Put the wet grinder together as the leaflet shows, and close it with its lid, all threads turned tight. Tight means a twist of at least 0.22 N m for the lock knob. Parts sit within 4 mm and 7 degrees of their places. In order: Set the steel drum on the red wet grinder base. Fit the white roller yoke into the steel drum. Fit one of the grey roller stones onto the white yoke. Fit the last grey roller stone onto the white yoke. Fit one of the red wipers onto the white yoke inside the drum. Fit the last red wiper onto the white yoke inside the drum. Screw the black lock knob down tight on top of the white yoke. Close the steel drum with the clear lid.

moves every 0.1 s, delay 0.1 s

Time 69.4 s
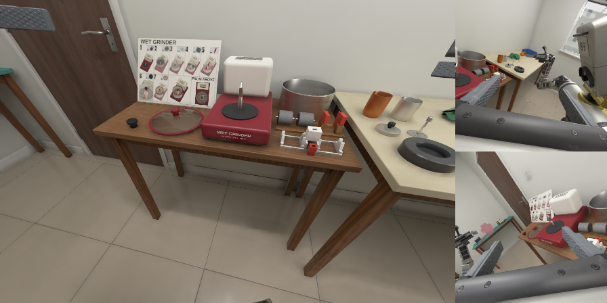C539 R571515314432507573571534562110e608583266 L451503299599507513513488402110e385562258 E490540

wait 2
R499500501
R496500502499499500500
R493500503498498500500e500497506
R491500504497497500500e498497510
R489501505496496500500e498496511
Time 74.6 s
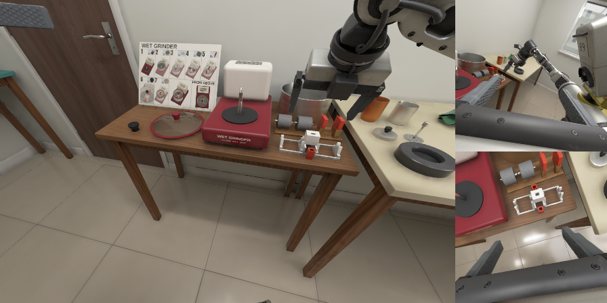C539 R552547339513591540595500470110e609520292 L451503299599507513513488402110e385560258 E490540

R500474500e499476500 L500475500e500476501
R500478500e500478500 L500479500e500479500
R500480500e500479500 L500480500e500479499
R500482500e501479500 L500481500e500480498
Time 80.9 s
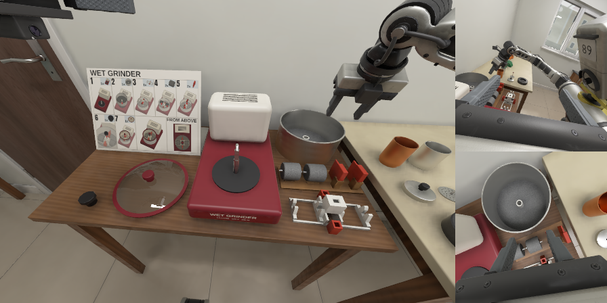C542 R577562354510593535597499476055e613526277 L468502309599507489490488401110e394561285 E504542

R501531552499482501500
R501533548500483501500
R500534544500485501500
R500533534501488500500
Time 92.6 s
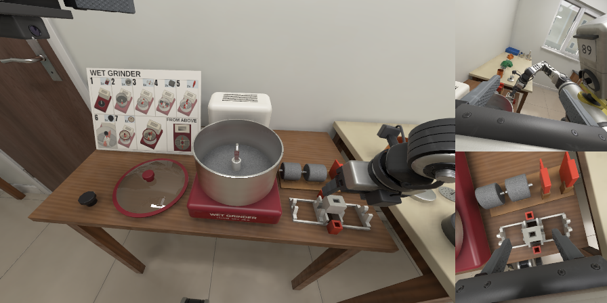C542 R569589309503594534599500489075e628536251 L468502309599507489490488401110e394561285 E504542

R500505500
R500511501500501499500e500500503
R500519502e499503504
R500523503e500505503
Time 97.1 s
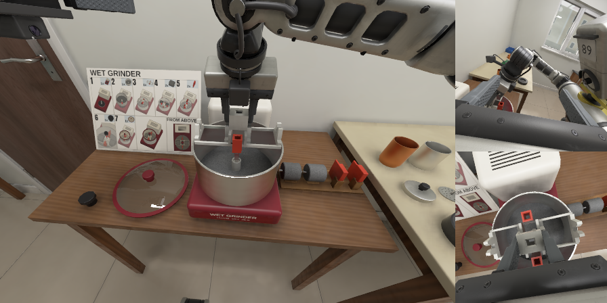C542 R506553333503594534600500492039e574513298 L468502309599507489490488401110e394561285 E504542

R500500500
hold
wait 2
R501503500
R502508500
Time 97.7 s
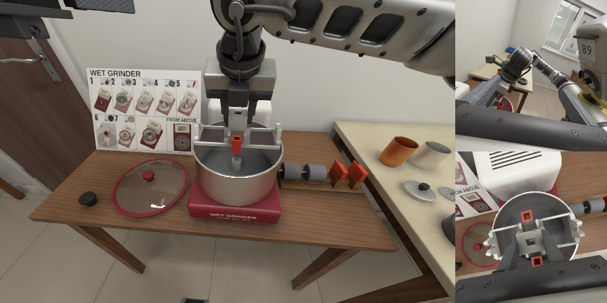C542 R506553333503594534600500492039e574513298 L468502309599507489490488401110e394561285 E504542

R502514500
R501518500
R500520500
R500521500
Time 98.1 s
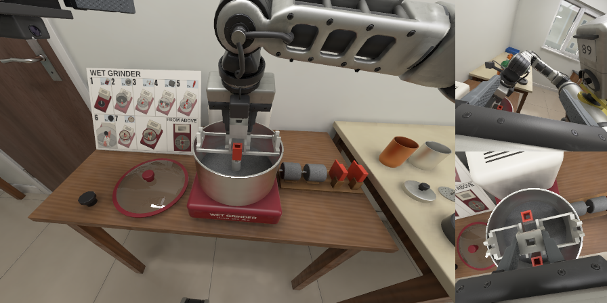C542 R507560333503594534600500492039e575516299 L468502309599507489490488401110e394561285 E504542

R500522499e500508502
R500522500e502507501
R500522500
R500522500
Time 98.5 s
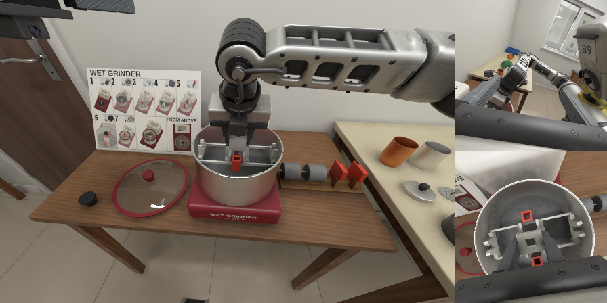C542 R507569333503594534600500492039e576519300 L468502309599507489490488401110e394561285 E504542

R500522500
R500521500
R500515500
R500509500
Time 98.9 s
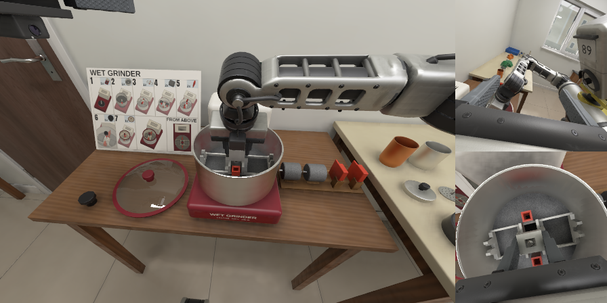C542 R507578333503594534600500492039e576524300 L468502309599507489490488401110e394561285 E504542

R500504500
hold
R500502500499500500500
hold
hold
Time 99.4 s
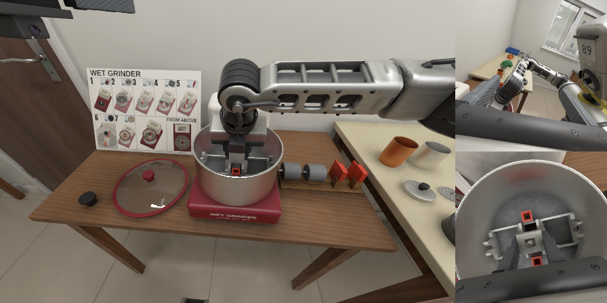C542 R507579334503594534600500492039e576525301 L468502309599507489490488401110e394561285 E504542

R500503500500500500527
hold
hold
hold
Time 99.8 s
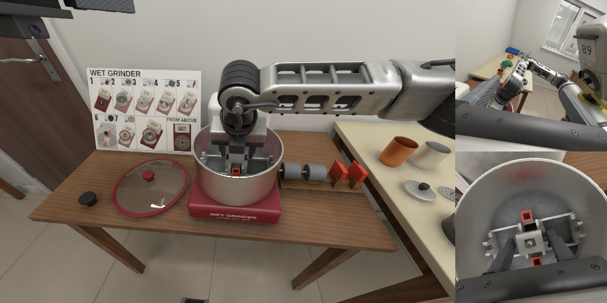C542 R507580333503594534600500492066e576525301 L468502309599507489490488401110e394561285 E504542

R500498500
R500492499
R501483498
R506471498499505502500
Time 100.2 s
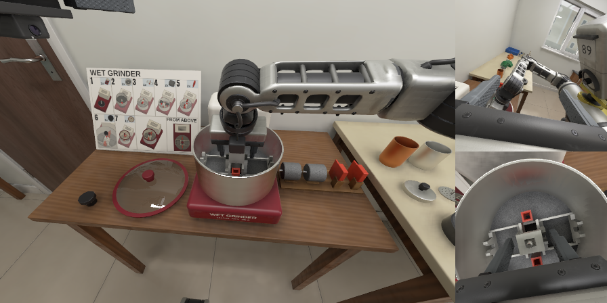C542 R507579333503594534600500492066e576525301 L468502309599507489490488401110e394561285 E504542

R515463500497511504500
R532464505495522507500
R548471510494532510519
R558484513492540511500
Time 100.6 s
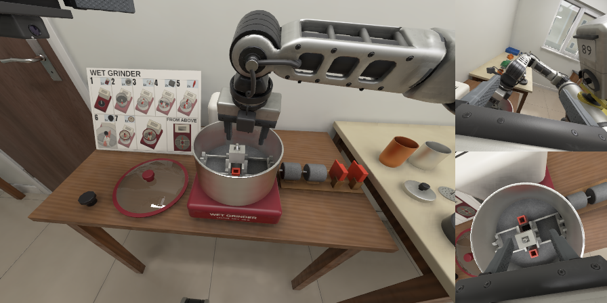C542 R514565334503595530597505475066e581519298 L468502309599507489490488401110e394561285 E504542

R560498514491544511500
R557516513491546510500
R551531512491546508500
R538545508491544506500e516518492
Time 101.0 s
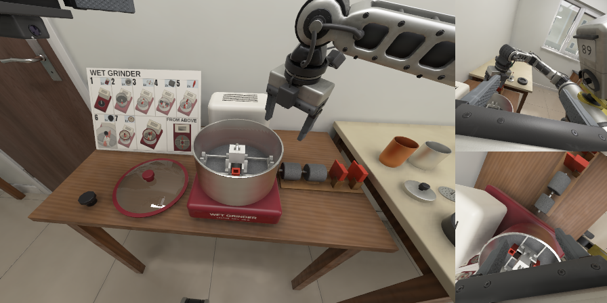C542 R538563339501599516562512422085e596522291 L468502309599507489490488401110e394561285 E504542

R525553505491541504500e509521496
R514550502493533503500
R507543501495524501500
R503530500497515500500
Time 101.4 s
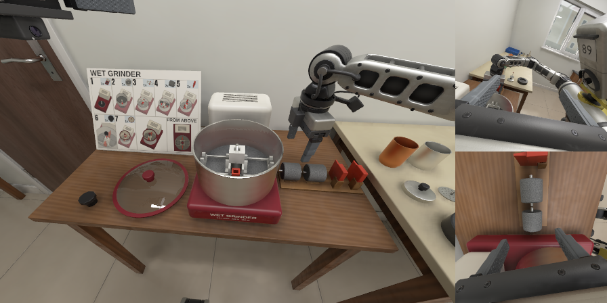C542 R550584342500600503507503400085e601531289 L468502309599507489490488401110e394561284 E504542

R500518500499508500500
R500508500500503500500
hold
hold
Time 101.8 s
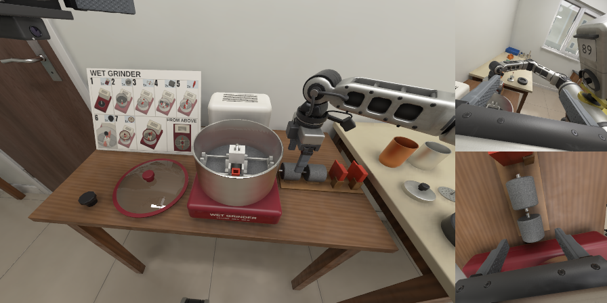C542 R551593342500600500492500400085e601536289 L468502309599507489490488401110e394561284 E504542

hold
R500505500
R500511500
R500520500
R500526500
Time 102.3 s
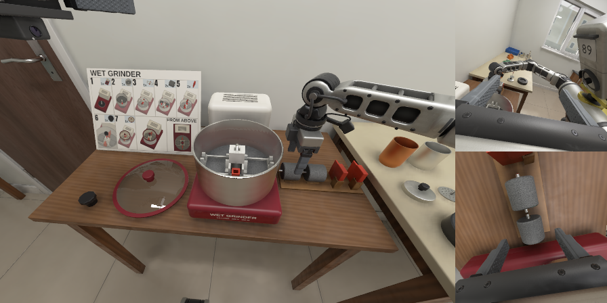C542 R551595342500600500492500400085e601537289 L468502309599507489490488401110e394561285 E504542

R500526500
R500521500
R500514500
R500509500500500500460
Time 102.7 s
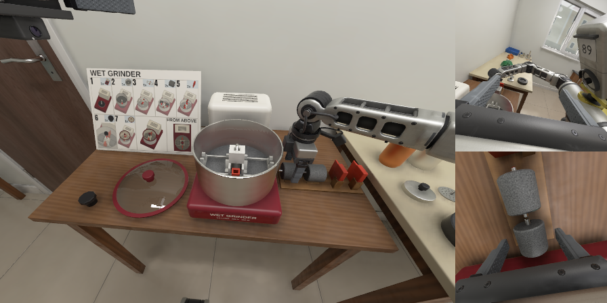C542 R551605342500600500492500400085e600541289 L468502309599507489490488401110e394561284 E504542

R500504500500500500460
R500502500500500500460
R500501501500500500490
R500501501500500500490
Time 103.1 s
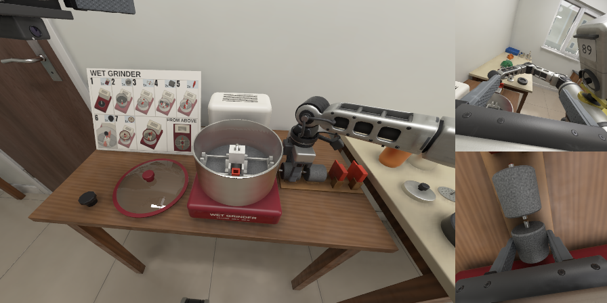C542 R551608342500600500492500400055e600542290 L468502309599507489490489401110e394561285 E504542

R500501501500500500490
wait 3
R500493500
R500482500
R500462501
R500445501
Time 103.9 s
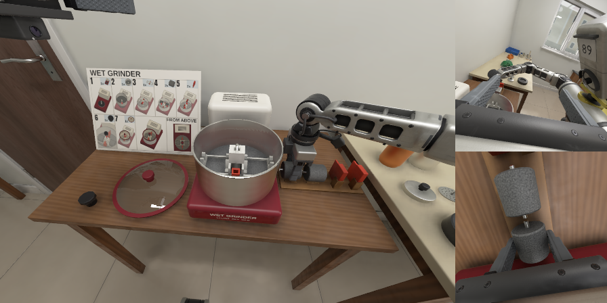C542 R551605342500600500492500400055e600541289 L468502309599507489490488401110e394561284 E504542

R499436500
R498434500
R492435502e491470504
R483439504e482469508
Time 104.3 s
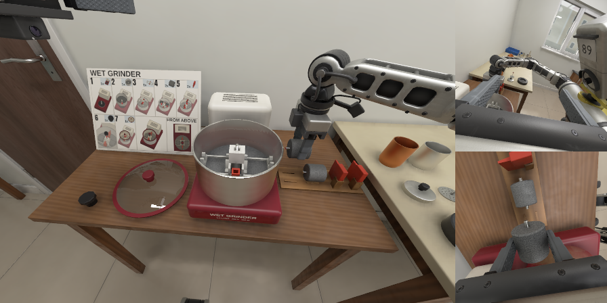C542 R551580342500600500492500400055e600531289 L468502309599507489490488401110e394561284 E504542

R466452505e470473514
R451465505500500500500
R440478503
R436487498
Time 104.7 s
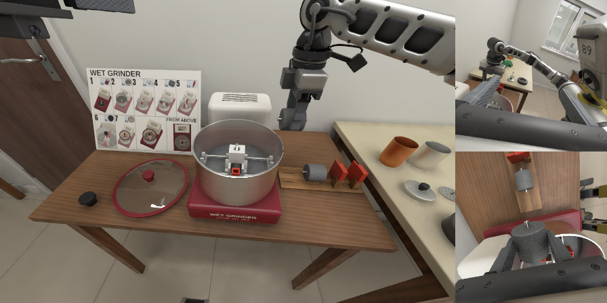C542 R541561343500600500492500400055e588519295 L468502309599507489490488401110e394561285 E504542

R436496492
R437501488501500501500
R439508483
R444515481
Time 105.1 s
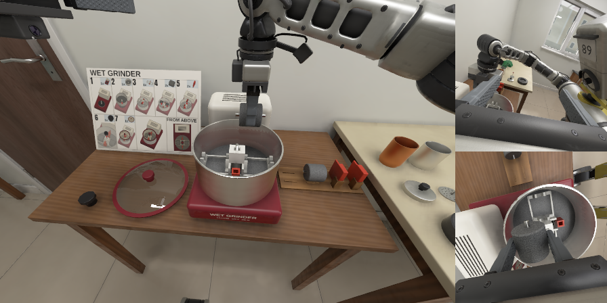C542 R511557341500600500492500400055e569516301 L468502309599507489490488401110e394561285 E504542

R459523483
R475527489
R489524494
R497516498
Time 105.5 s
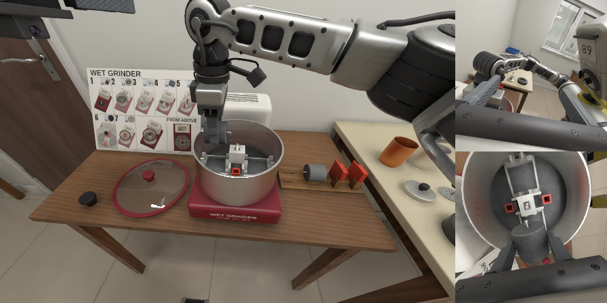C542 R492566334500600500492500400055e557520302 L468502309599507489490488401110e394561285 E504542

R500507500
R501501500
R501499500
hold
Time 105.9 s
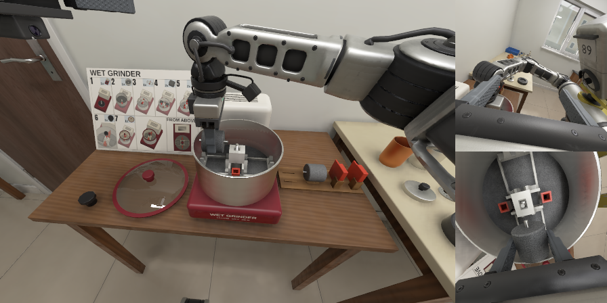C542 R492570334499600500492500400055e557522303 L468502309599507489490488401110e394561285 E504542

hold
R500502500
R501506500
R501509500
R501509500500500499500
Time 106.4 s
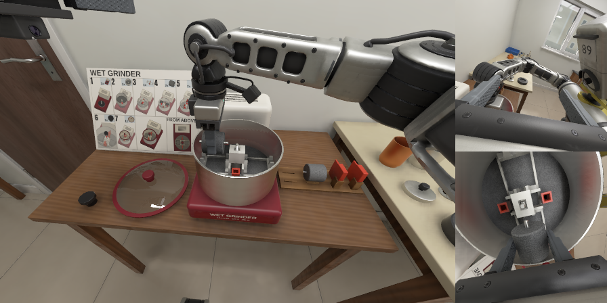C542 R492572334499600500492500400055e557523303 L468502309599507489490488401110e394561285 E504542

R500508500
R500509500
R500511500
R500512500
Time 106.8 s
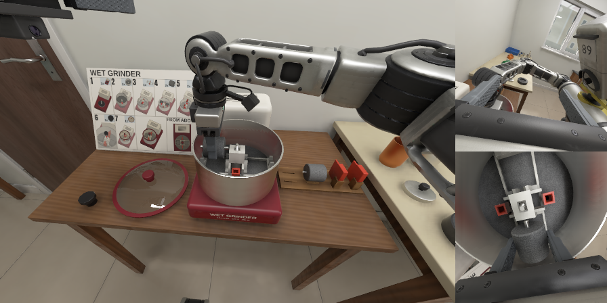C542 R492576334500600500492500400055e557525303 L468502309599507489490488401110e394561285 E504542

R500513500
R500513500
R500513500
R500512499
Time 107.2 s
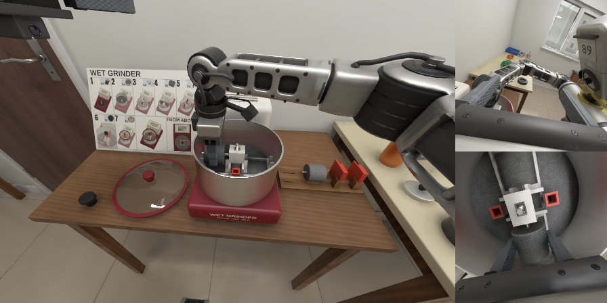C542 R492582334500600500492500400055e557528304 L468502309599507489490488401110e394561285 E504542

R500510499
R500506500
R500502500
R500500500
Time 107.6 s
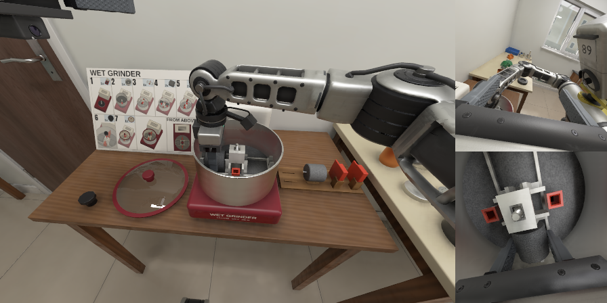C542 R492587334500600500492500400055e558530304 L468502309599507489490488401110e394561285 E504542

hold
hold
R500501500500500500519
hold
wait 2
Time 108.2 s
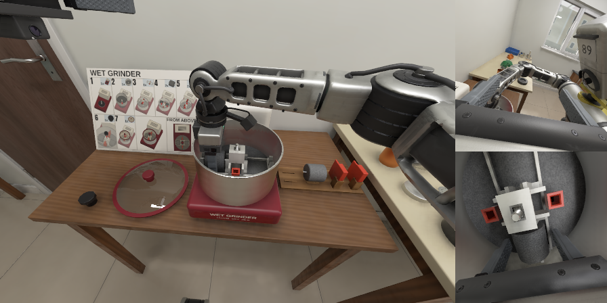C542 R492587334500600500492500400074e557530304 L468502309599507489490488401110e394561285 E504542

R500496500
R500490500
R502479500
R505468500
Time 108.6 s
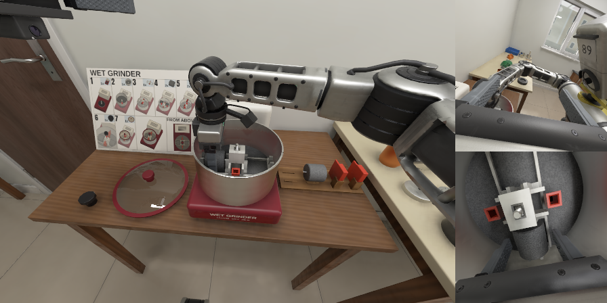C542 R492584334500600500492500400074e557530304 L468502309599507489490488401110e394561285 E504542

R515461502
R530461503
R545466503
R553473504
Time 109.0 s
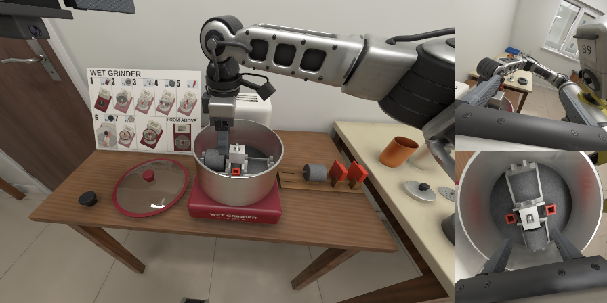C542 R501568335500600501492501400074e563522303 L468502309599507489490488401110e394561285 E504542

R556481504499500500511
R559488505
R560493505
R560498505
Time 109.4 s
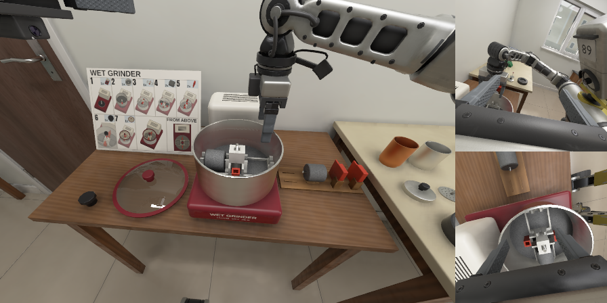C542 R526561337500600500492500400085e582519298 L468502309599507489490488401110e394561285 E504542

R559504505
R559511504
R556519504
R552528504500501500500
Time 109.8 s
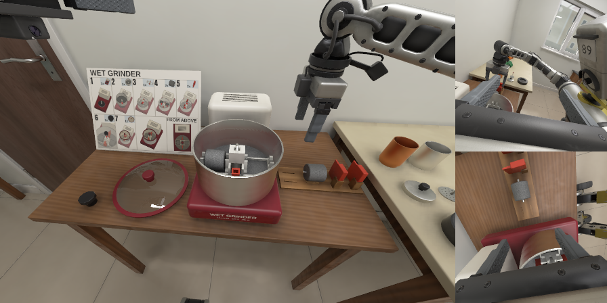C542 R548563338500600500492500400085e599522289 L468502309599507489490488401110e394561285 E504542

R544538504
R534546503
R522546502
R512541501
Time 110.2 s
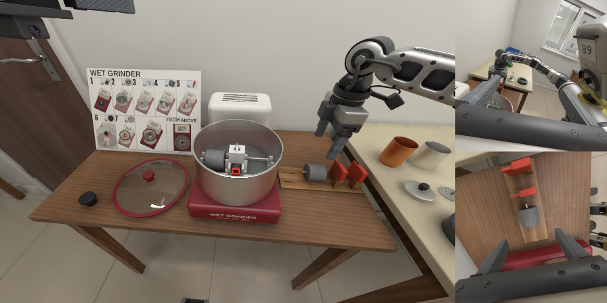C542 R568580340500600500491500400085e609530282 L468502309599507489490488401110e394561285 E504542

R505531500
R502521500
R500511500
hold
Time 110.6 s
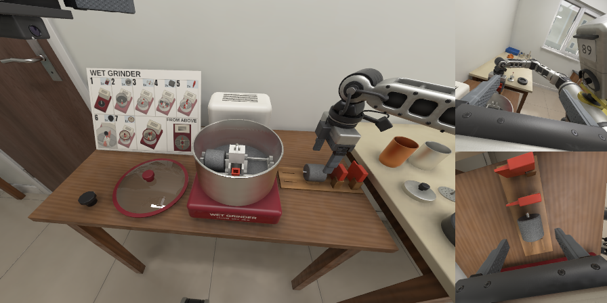C542 R570592340500600500491500400085e610535281 L468502309599507489490488401110e394561285 E504542

hold
hold
R500506501
R500512501500499500500
R501521500
